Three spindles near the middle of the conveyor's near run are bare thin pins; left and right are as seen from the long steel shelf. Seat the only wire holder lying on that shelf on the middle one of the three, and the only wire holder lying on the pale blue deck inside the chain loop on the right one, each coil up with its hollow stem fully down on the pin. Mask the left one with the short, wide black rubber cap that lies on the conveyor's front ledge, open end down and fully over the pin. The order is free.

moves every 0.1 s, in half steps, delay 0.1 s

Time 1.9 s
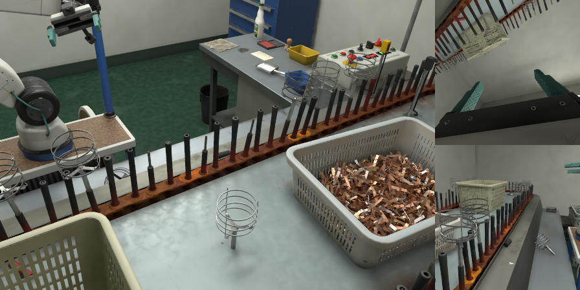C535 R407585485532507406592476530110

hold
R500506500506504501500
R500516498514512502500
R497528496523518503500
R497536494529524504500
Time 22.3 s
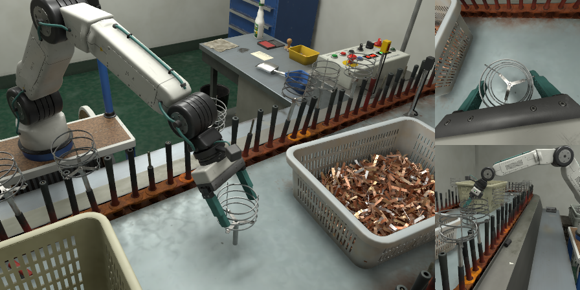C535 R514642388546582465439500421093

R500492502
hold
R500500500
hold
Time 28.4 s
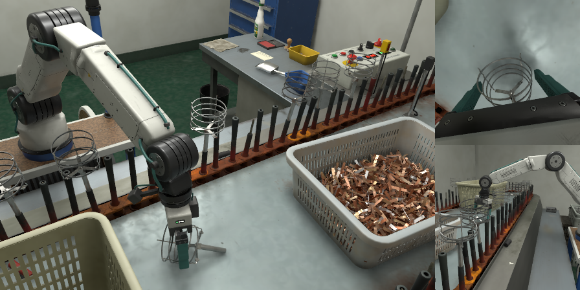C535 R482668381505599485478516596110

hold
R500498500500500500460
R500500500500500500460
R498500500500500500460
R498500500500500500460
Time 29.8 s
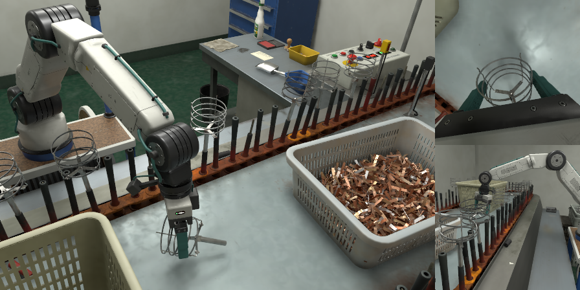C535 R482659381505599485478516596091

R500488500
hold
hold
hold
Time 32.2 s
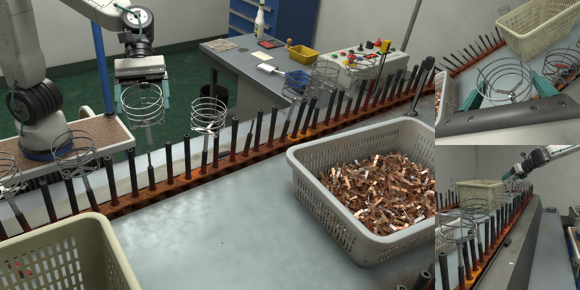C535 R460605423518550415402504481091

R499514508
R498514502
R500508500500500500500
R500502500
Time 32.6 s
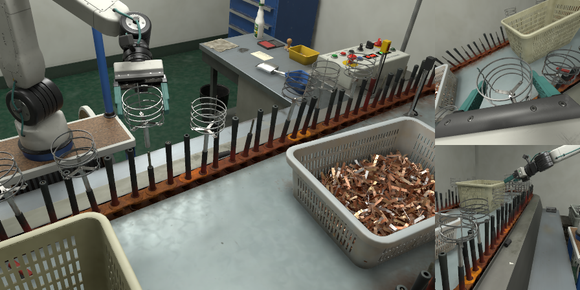C535 R459608424519548415402502479091

hold
hold
R500500500
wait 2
R500500500
R500504500
R500508500
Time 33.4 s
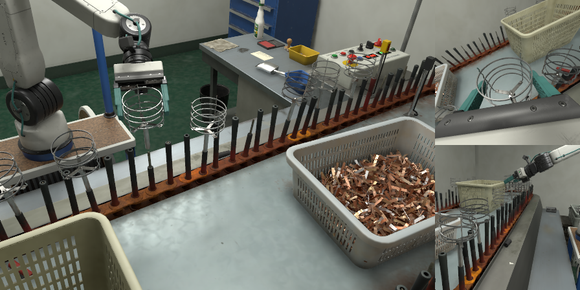C535 R459608424520548415402502479091

R500510500
R500510500
R500510502
R500510502
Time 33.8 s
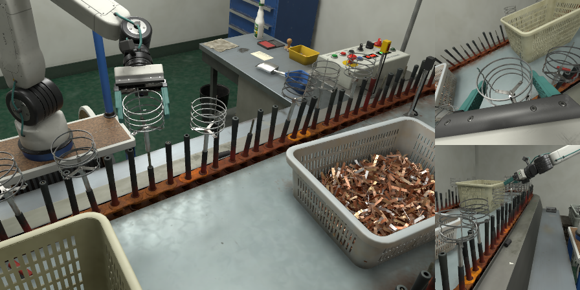C535 R460610424519548415402502479091

R500510502
R500510500
R500510500
R500510500
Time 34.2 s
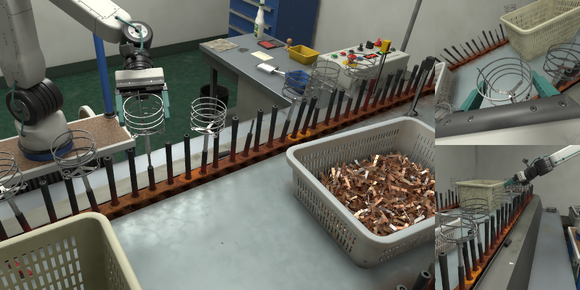C535 R460613424520548415402502479091

R500512502
R500512502
R500510502
R498510502
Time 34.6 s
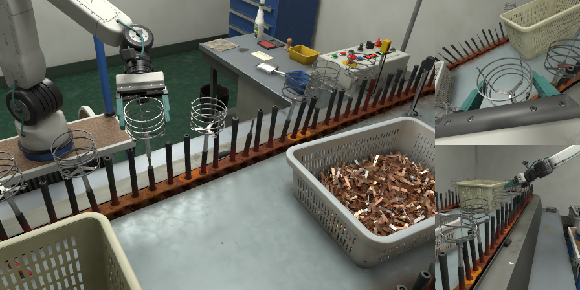C535 R460615425520548415402502479091

R498512500
R500512500
R500510500
R500508502
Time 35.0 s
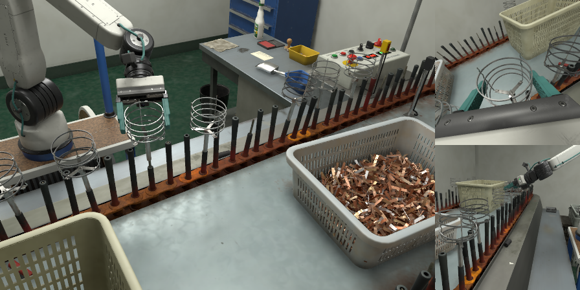C535 R460618425520548415402502479091

R500510502
R500512502
R498510500
R498510500
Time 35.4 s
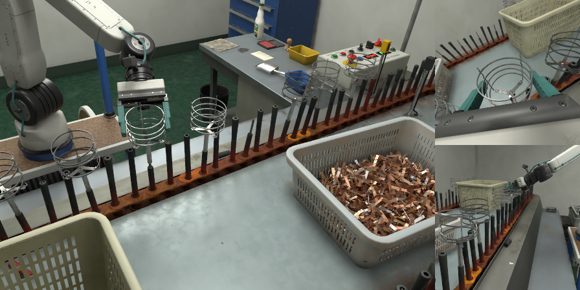C535 R460620425520548415402502479091

R500510500
R500510502
R500510502
R500510502
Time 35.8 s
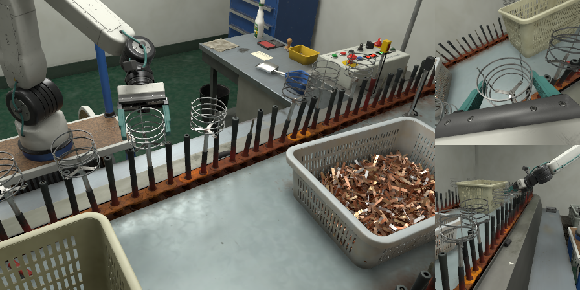C535 R460623425520548415402502479091

R500512500
R500510500
R500500500
hold
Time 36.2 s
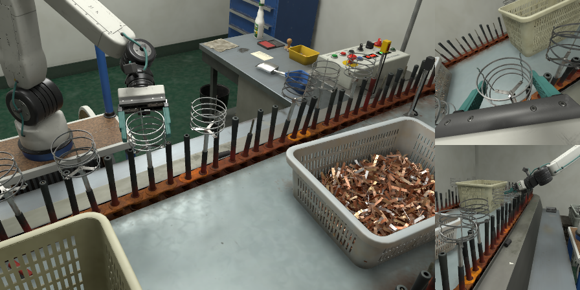C535 R460624426520548415402502479091

hold
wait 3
R500500500500500500519
hold
hold
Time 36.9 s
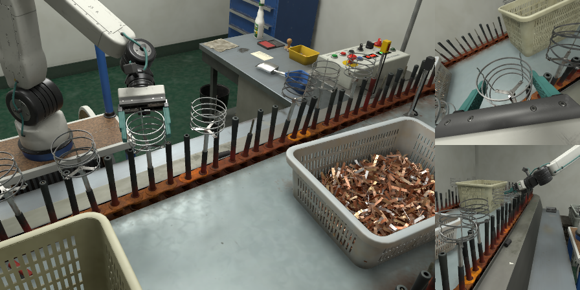C535 R460624425520548415402502479091

hold
hold
hold
R496488515
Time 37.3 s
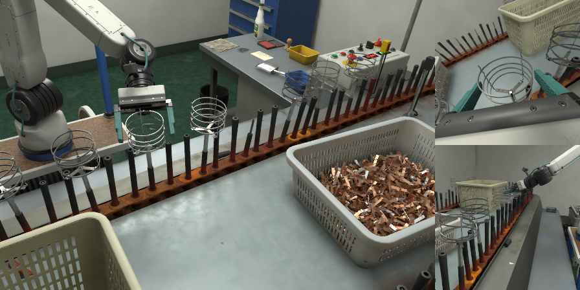C535 R460624425520548415402502479110

R492476531
R490470544
R491472552502502498491
R496482555507506493500
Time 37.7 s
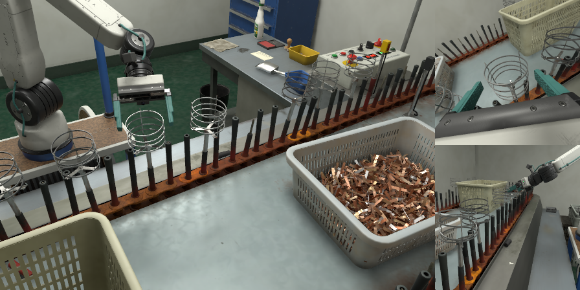C535 R458618435519549415402503479110

R502498552513510490477
R511518547520514485500
R521538546525518480482
R530554542531522477500
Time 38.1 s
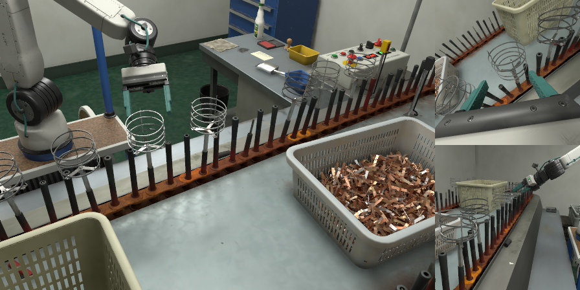C535 R460622446517558420402516491069

R539562543534526473485
R541564549536528471500
R542560553538526472490
R542554555538526472500
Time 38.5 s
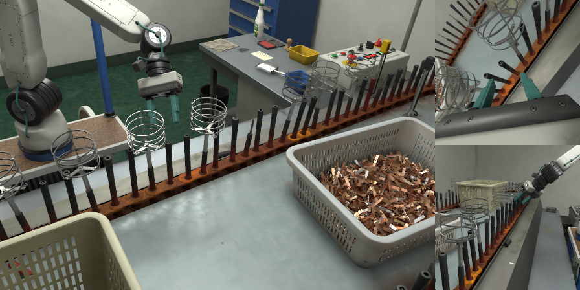C535 R469635456516575435408535518044

R544548554536528471494
R546546552536528471500
R547544548536526472500
R551542543536526472500
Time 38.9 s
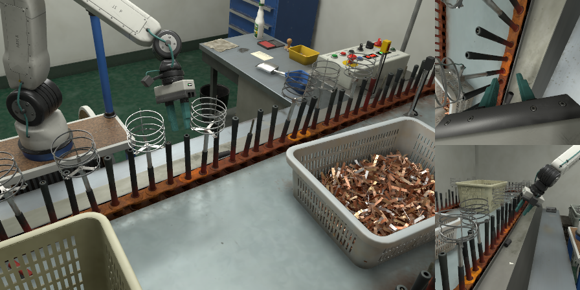C535 R479646468522586454425545548038

R554540541536526471497
R554536537536524471500
R553532531532522473500
R546528526527520478500
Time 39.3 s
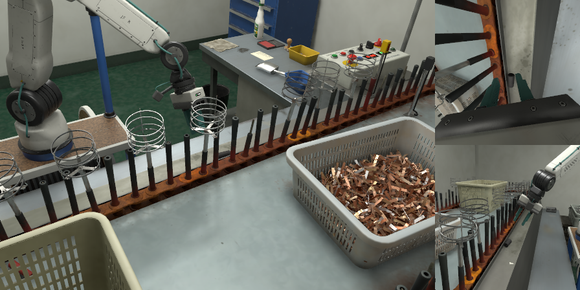C535 R492654476534590472446543572035

R537522521522516483500
R524514513516510488500
R515508506509506493500
R507502503
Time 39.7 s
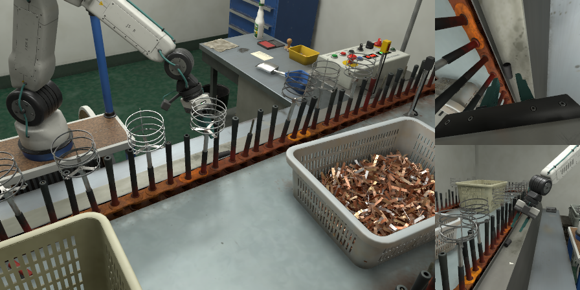C535 R498658479540589479457538582035

R502500502502500498500
R500500502
hold
R500500500
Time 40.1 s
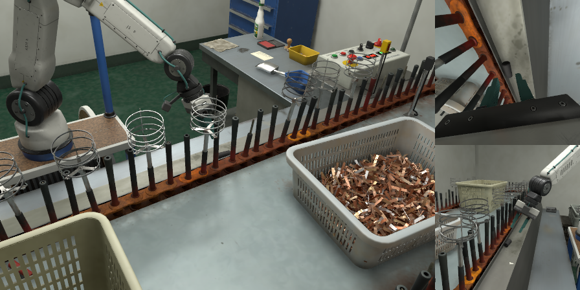C535 R498658479541589480458538582035

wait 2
R507514495500502500500
R515530492
R521542489
R521544489
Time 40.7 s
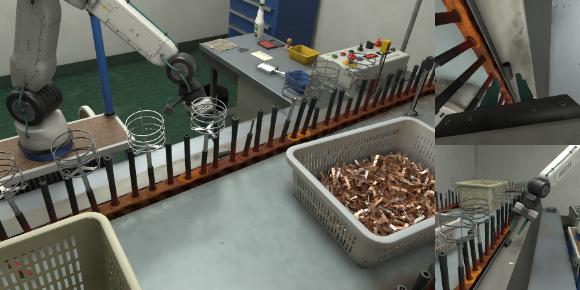C535 R500662478541589480458538583035

R521542489
R517536491
R511528494
R508518497
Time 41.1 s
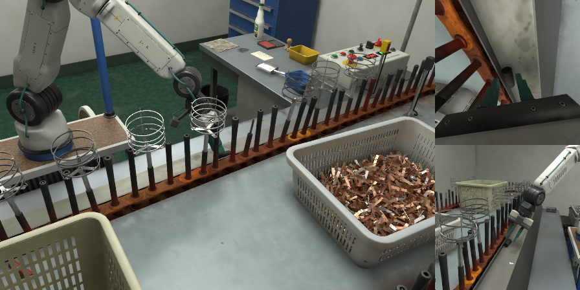C535 R504671476541589480458538583035

R506510499
R504506499
R502502500502502502500
hold
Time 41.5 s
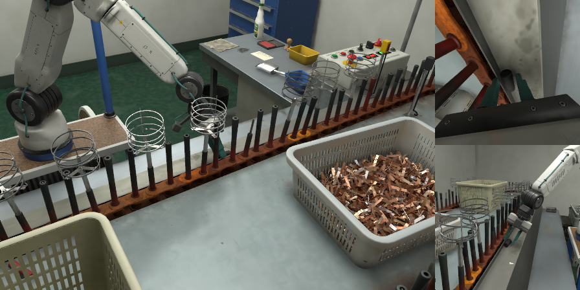C535 R505673475541589480459538583035

R500502500500500500500
R500502500500498500495
hold
R500502500500500500500
